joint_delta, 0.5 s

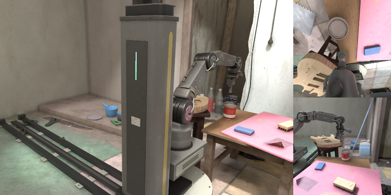R joints -5 46 -11 55 8 79 -4, 673 -1 579, 0 0 -100, 0 -100 0, 40. Torso joints 15. Base. Camera -830 -579 962, 73 63 -27, 66 -75 2

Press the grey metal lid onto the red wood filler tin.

R494419495593491490492500
